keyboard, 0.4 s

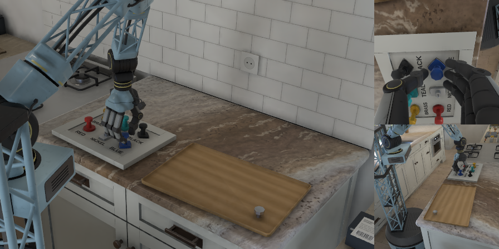R -201 928 1664, 0 100 -1, -69 0 -72, 37, tips 0 -32 176, 30 28 178, 0 29 178, -30 29 178. Camera 1913, 1 47 88, 100 -2 0

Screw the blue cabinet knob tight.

> a1 q39 x1
